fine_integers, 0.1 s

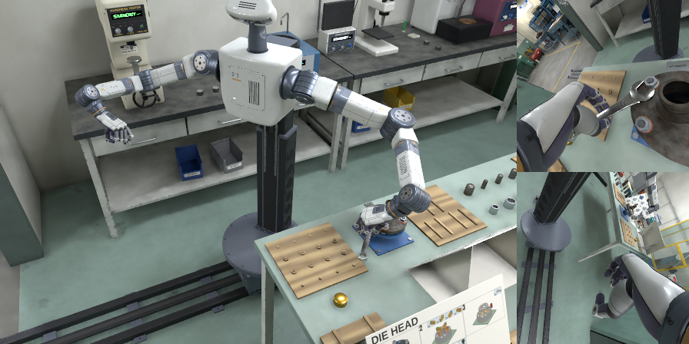R 439 -421 993, 24 9 -97, -36 93 0, 22, tips 16 21 107, 17 72 108, 7 44 74, -10 40 66, -22 39 60. L 299 590 905, 0 0 -100, -18 98 0, 14, tips 14 -33 124, 23 -62 125, 6 -63 125, -10 -43 56, -22 -42 51. Base. Camera 1307 775 1906, -67 -41 -61, -52 85 -1
43939,-42058,99326,-5285,28410,611,2187,1615,2114,10651,1658,7226,10766,654,4375,7413,-993,4006,6609,-2167,3862,5957,29893,59031,90498,-2868,31238,28,1450,1412,-3301,12421,2315,-6241,12485,569,-6262,12519,-993,-4312,5584,-2174,-4169,5053,0,0,0

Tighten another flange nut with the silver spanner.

43941,-42072,99321,-5285,28410,614,2205,1620,2155,10701,1663,7295,10768,656,4376,7424,-998,4001,6599,-2145,3859,5953,29560,58881,90598,-2868,31262,10,16,1763,-5521,11613,2186,-5239,12154,535,-5208,12063,-1005,-4335,5568,-2124,-4127,5140,8,-6,-3
